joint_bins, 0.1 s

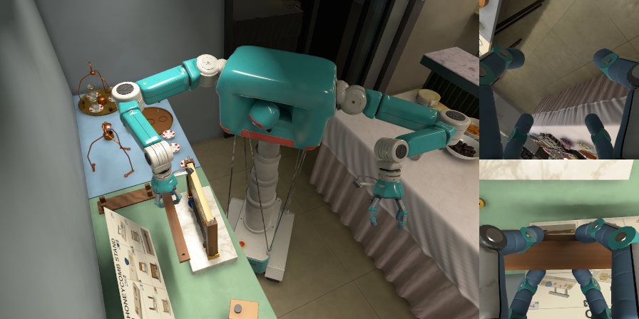R joints 69 59 -67 97 86 -86 60, 483 -270 286, 1 0 -100, 99 -14 1, 42, tips 0 -28 122, 28 0 122, 0 28 122, -28 0 122. L joints 25 89 -17 133 -119 84 -91, 418 431 382, 53 22 -82, -64 -54 -55, 82, tips 0 48 123, 48 0 123, 0 -47 123, -48 0 123. Torso joints 496. Base. Camera 1057 110 1160, -68 -16 -71, -27 96 4

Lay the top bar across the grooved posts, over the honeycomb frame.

132 135 129 147 133 126 142 55 128 128 128 128 129 128 128 128 128 128 129 128 129 129 129 128 129 128 128 165 128 128 128 128 128 128 128 128 128 128 128 128 126 128 128 128
